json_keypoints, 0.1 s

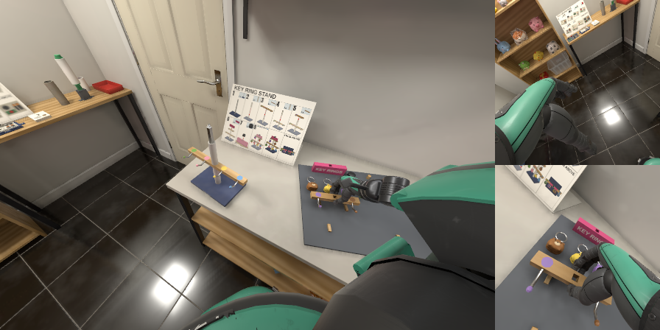R 268 -489 860, 8 12 -99, 83 -55 0, 20, tips 15 28 124, 23 63 125, 6 63 125, -10 40 61, -21 39 55. L 252 463 1277, 11 -17 -98, -82 -57 1, 96, tips 15 12 123, 21 -106 124, 4 -106 125, -13 -107 122, -28 -104 102. Base. Head -25 43. Camera 98 -35 1378, 63 -31 -71, -42 -91 2
{"right": {"points": [258.6, -503.8, 978.4, 251.1, -478.3, 859.7, 284.6, -500.5, 859.6], "thumb": [15.3, 28.1, 124.2], "index": [23.2, 63.5, 125.4], "middle": [5.5, 63.2, 125.1], "ring": [-9.6, 39.9, 61.1], "little": [-20.6, 39.3, 54.9]}, "left": {"points": [238.8, 483.0, 1394.1, 204.3, 429.7, 1276.9, 299.6, 495.9, 1276.2], "thumb": [15.0, 12.0, 123.1], "index": [21.1, -105.7, 124.2], "middle": [4.0, -106.2, 125.3], "ring": [-12.6, -106.9, 121.5], "little": [-28.1, -104.4, 102.2]}, "base": [0.0, 0.0, 0.000], "head": [-0.435, 0.748]}

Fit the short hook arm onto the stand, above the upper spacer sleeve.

{"right": {"points": [296.8, -482.7, 998.9, 296.7, -459.4, 880.5, 317.5, -473.7, 880.4], "thumb": [18.3, 55.4, 114.5], "index": [21.3, 49.7, 120.2], "middle": [5.2, 49.6, 119.2], "ring": [-9.7, 40.2, 58.9], "little": [-20.0, 39.0, 54.4]}, "left": {"points": [239.5, 483.1, 1393.9, 204.9, 429.7, 1276.7, 300.2, 495.9, 1275.9]}, "head": [-0.436, 0.745]}
